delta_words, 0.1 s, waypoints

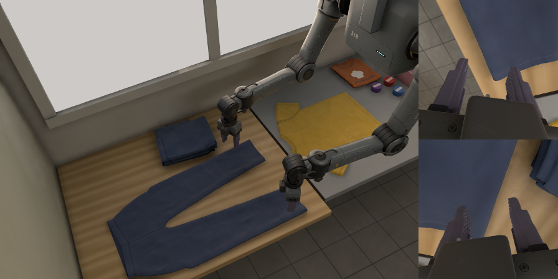R -19 1274 1171, 0 100 0, -81 0 58, 50. L 194 1250 826, 0 100 0, 10 0 100, 50. Base. Camera 1355, -6 73 68, 100 9 0

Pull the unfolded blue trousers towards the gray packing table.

R right 19 down 7 near 5 ccw 17 L left 2 down 13 away 15 cw 17
